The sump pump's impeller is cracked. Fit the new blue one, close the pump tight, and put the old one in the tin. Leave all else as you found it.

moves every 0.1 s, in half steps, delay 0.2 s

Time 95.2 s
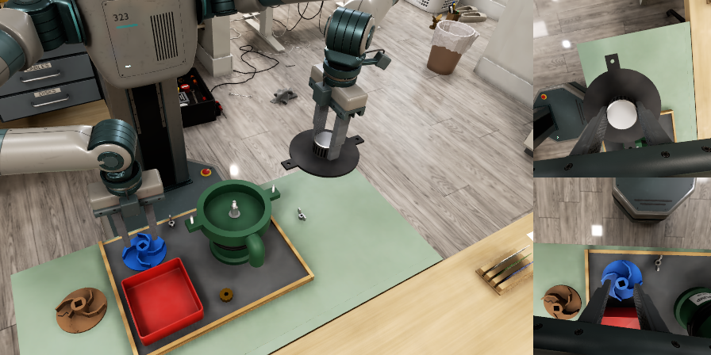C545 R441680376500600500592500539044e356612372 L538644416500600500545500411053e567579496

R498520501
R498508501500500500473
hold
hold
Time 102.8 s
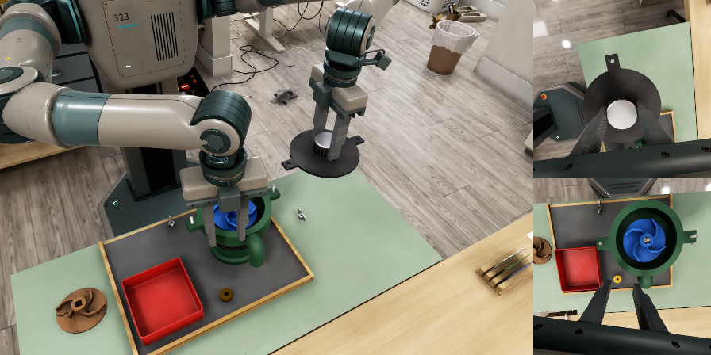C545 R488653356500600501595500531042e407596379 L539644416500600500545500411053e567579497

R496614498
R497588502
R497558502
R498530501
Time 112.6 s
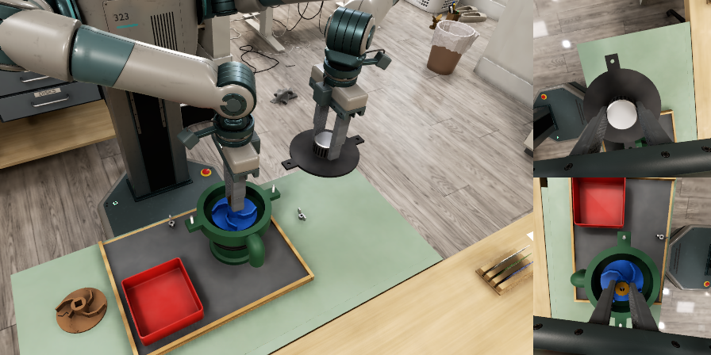C545 R491656384500600500460500592026e407569387 L539644416500600500545500411053e567579496

R498500501500456500500
R498504501500408500500
R497504499500370500500
R496504500500352500500
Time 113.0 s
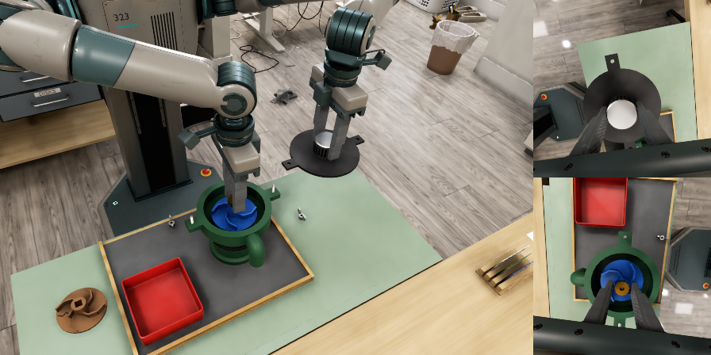C545 R491656384500600500455500589035e407569387 L539644416500600500545500411053e567579497

R497500499500348500500
R497498502500346500500
R498498501500348500500
R497498502500350500500
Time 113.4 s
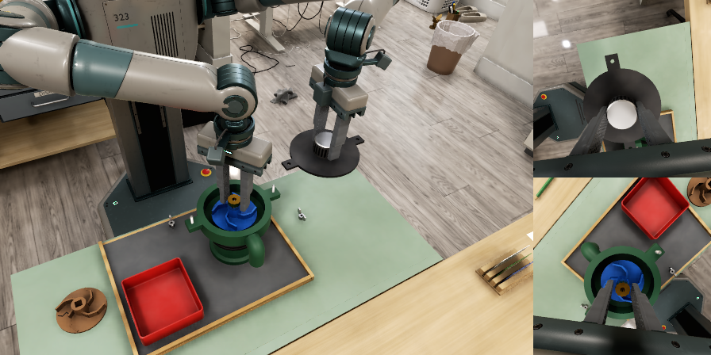C545 R491657384500600500409500542035e407575384 L539644416500600500545500411053e567579497

R497498502500352500500e499528491
R497500502500352500500
R498498501502352499500
R498500501502352499500
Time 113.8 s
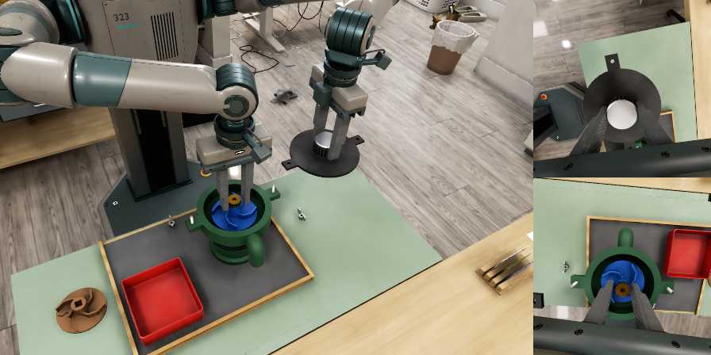C545 R491657384500600500414500448035e406580382 L539644416500600500545500411053e567579497

R497498499502354499500
R497498499499354498500
R497498502500354500500e502522496
R497498502500352500500
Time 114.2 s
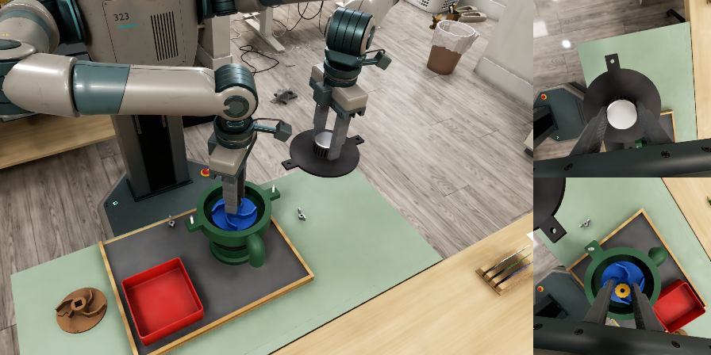C545 R491657384500600500472500404035e406585381 L539644416500600500545500411053e567578497

R497498502500352500500
R498500501500352500500
R497500499500354500500
R498498501500354500500
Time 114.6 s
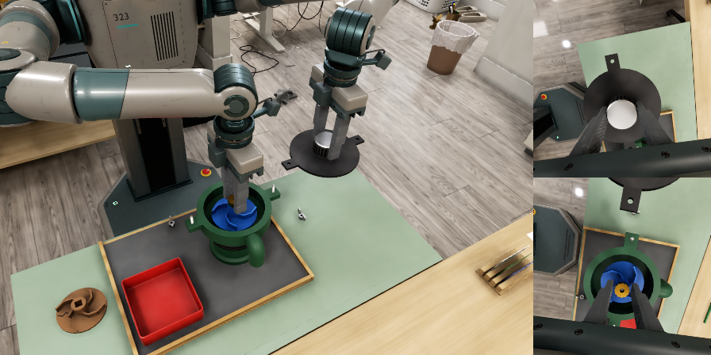C545 R491657384500600500562500421035e406588380 L539644416500600500545500411053e567578497

R497498502500368500500e504512500
R497498502500408500500
R496498500500452500482
hold
